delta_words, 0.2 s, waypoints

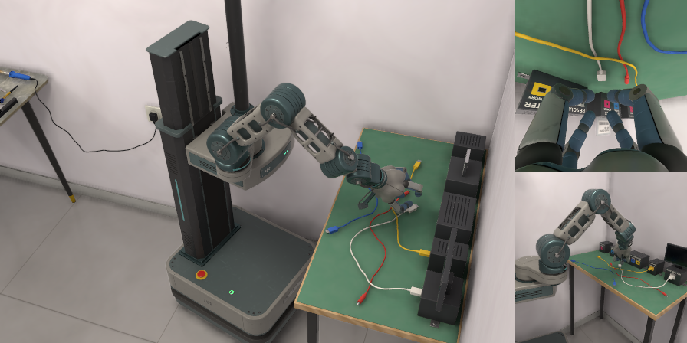R 385 1319 1324, 66 69 30, 16 -51 84, 37, tips 0 -28 157, 28 0 157, 0 28 157, -28 0 157. Camera 1401, -4 67 74, 100 6 0

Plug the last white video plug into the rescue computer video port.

R right 4 down 9 away 2 ccw 1 open 1t500500500i500500501m500500500r500500500
